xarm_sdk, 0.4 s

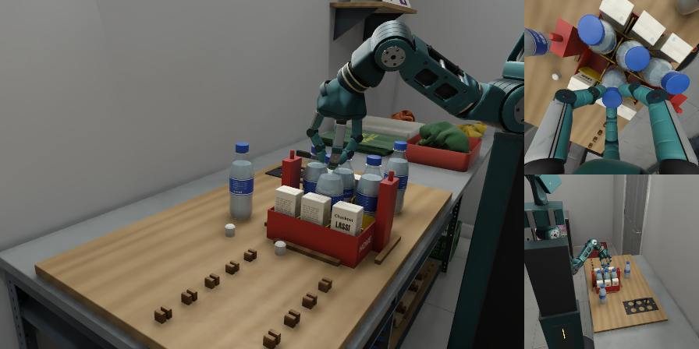R 305 -377 204, -8 -11 -99, 5 99 -12, 22, tips 0 -18 151, 17 10 151, -17 10 152. Base. Camera 1046 -82 434, -80 -50 -32, -54 84 3
arm.set_servo_cartesian([305.1, -377.3, 203.6, -173.3, -4.1, 176.9])
arm.set_gripper_position(127)
arm.move_thumb(0.0, -17.9, 151.4)
arm.move_index(17.3, 10.0, 151.3)
arm.move_middle(-17.4, 10.1, 151.6)
base.move(0.0, 0.0, 0.0)

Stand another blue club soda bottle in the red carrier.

arm.set_servo_cartesian([304.9, -377.5, 198.4, -173.2, -4.0, 176.9])
arm.set_gripper_position(124)
arm.move_thumb(0.0, -19.1, 151.4)
arm.move_index(18.4, 10.1, 151.3)
arm.move_middle(-18.6, 10.1, 151.6)
base.move(0.1, 0.0, 0.0)
